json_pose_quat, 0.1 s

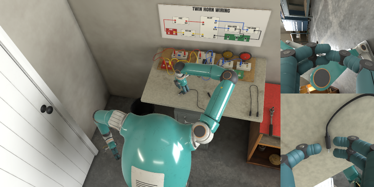R 458 -42 892, 0 -1 -100, -60 -80 1, 19, tips 0 -18 129, 12 18 131, -12 17 130. L 23 370 455, -68 -63 -38, 24 29 -92, 0, tips 0 6 129, 12 -3 130, -12 -3 130. Base. Camera -509 -291 2340, 50 29 -82, 29 -94 -16
{"right": {"position": [0.458, -0.042, 0.892], "rotation": [0.005, 0.948, -0.319, 0.003], "gripper": 0.019, "thumb": [0.000, -0.018, 0.129], "index": [0.012, 0.018, 0.131], "middle": [-0.012, 0.017, 0.130]}, "left": {"position": [0.023, 0.370, 0.455], "rotation": [0.236, -0.314, -0.768, 0.505], "gripper": 0.000, "thumb": [0.000, 0.006, 0.129], "index": [0.012, -0.003, 0.130], "middle": [-0.012, -0.003, 0.130]}, "base": [0.000, 0.000, 0.000]}

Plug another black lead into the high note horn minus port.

{"right": {"position": [0.457, -0.043, 0.877], "rotation": [0.004, 0.953, -0.302, 0.001], "gripper": 0.018, "thumb": [0.000, -0.019, 0.129], "middle": [-0.012, 0.018, 0.130]}, "left": {"index": [0.012, -0.002, 0.130], "middle": [-0.012, -0.002, 0.130]}}
